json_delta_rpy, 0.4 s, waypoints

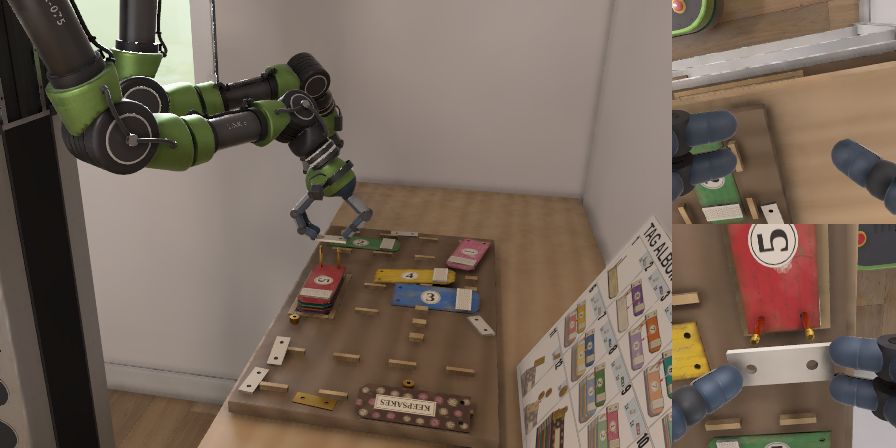R 397 186 98, 1 0 -100, -100 2 -1, 45, tips 0 -31 129, 12 31 131, -12 31 131. L 318 468 132, 0 0 -100, 27 96 0, 50, tips 0 34 131, 12 -33 133, -12 -33 133. Base. Camera 638 -930 583, -19 91 -37, 98 21 1

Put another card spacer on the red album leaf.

{"right": {"position": {"x": 0.1, "y": -1.6, "z": -0.5}, "rotation": {"roll": 0.0, "pitch": -0.1, "yaw": 1.5}, "grip": 0.24, "thumb": {"thumb_x": 0.0, "thumb_y": 14.4, "thumb_z": -6.4}, "index": {"index_x": 0.0, "index_y": -13.0, "index_z": -4.1}, "middle": {"middle_x": 0.0, "middle_y": -11.0, "middle_z": -3.6}}, "left": {"position": {"x": 0.3, "y": 0.6, "z": -0.3}, "rotation": {"roll": -0.2, "pitch": 0.3, "yaw": -0.2}, "thumb": {"thumb_x": 0.0, "thumb_y": -1.1, "thumb_z": 0.9}, "index": {"index_x": 0.0, "index_y": -0.4, "index_z": 0.0}, "middle": {"middle_x": 0.0, "middle_y": -0.4, "middle_z": 0.0}}, "base": {"forward": 0.3, "left": 0.6, "turn_left": 0.0}}
